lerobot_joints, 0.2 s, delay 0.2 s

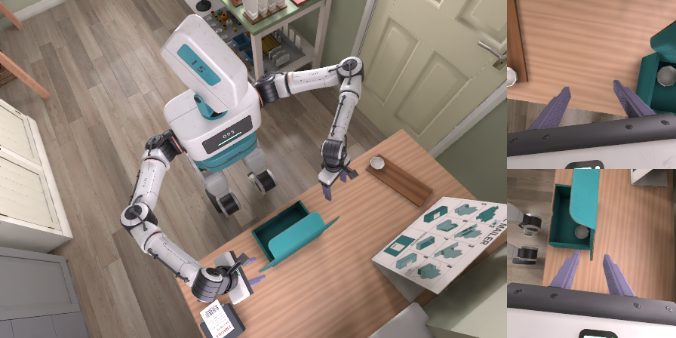R joints 113 30 -100 55 127 -89 -60, 591 -165 1024, 4 42 -90, 100 -6 2, 50. L joints 120 51 -116 110 92 -78 72, 492 263 899, 25 7 -97, 28 -96 0, 91. Torso joints 260. Base. Camera 682 -133 1954, -39 14 -91, 53 84 -9
{"right_j1.pos": 112.9, "right_j2.pos": 30.2, "right_j3.pos": -100.5, "right_j4.pos": 55.2, "right_j5.pos": 127.1, "right_j6.pos": -88.9, "right_j7.pos": -59.6, "right_grip.pos": 39, "left_j1.pos": 120.2, "left_j2.pos": 51.4, "left_j3.pos": -115.8, "left_j4.pos": 109.9, "left_j5.pos": 92.5, "left_j6.pos": -77.7, "left_j7.pos": 72.1, "left_grip.pos": 71, "t1.pos": 259.9, "forward.pos": 0.0, "left.pos": 0.0, "turn_left.pos": 0.0}

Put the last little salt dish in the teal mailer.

{"right_j1.pos": 113.0, "right_j2.pos": 30.2, "right_j3.pos": -100.5, "right_j4.pos": 55.2, "right_j5.pos": 127.1, "right_j6.pos": -88.9, "right_j7.pos": -59.6, "right_grip.pos": 39, "left_j1.pos": 122.2, "left_j2.pos": 64.7, "left_j3.pos": -120.0, "left_j4.pos": 109.0, "left_j5.pos": 88.4, "left_j6.pos": -78.9, "left_j7.pos": 65.0, "left_grip.pos": 71, "t1.pos": 259.7, "forward.pos": 0.0, "left.pos": 0.0, "turn_left.pos": 0.0}
